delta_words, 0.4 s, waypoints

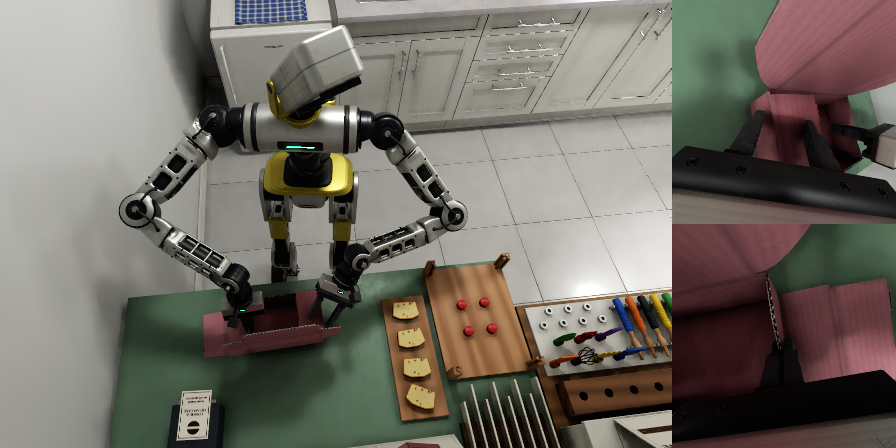R -236 1241 354, 6 94 -34, -98 0 -19, 2. L -29 1189 364, -48 63 -61, -87 -45 21, 50. Base. Camera 1266, 1 87 49, 100 -1 0

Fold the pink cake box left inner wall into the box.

R right 1 down 1 tipaway 0 close 2 L left 1 down 20 away 4 ccw 8 tipright 10
